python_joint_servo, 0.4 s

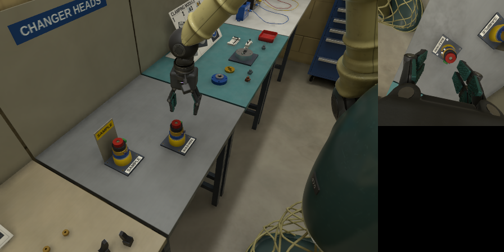R joints 162 -4 -5 123 8 -40 84, 596 -245 195, 0 -1 -100, 100 -6 0, 70. Torso joints 620. Camera 481 426 755, 11 -71 -70, -99 -15 0
arm.servo_j([2.829, -0.071, -0.092, 2.142, 0.136, -0.696, 1.459])
arm.gripper.move(0.070)
torso.move(0.620)

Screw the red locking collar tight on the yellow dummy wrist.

arm.servo_j([2.879, -0.068, -0.089, 2.167, 0.122, -0.724, 1.469])
